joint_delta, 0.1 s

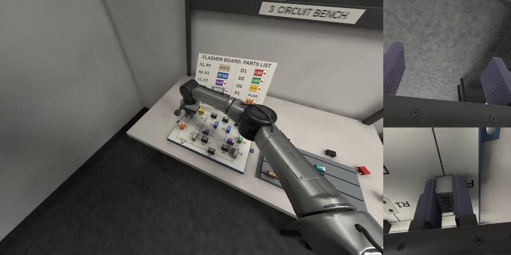R joints 81 23 -85 48 83 -86 77, 699 -242 21, 0 0 -100, 79 62 0, 17. L joints 116 62 -100 86 101 -103 64, 525 452 263, 0 0 -100, 64 -77 0, 94. Torso joints 236. Base. Head -25 52. Camera 228 -32 558, 56 -26 -79, -42 -91 0

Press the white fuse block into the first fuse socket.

R500501499502497504502510 L500499500500500500500500 B500500500
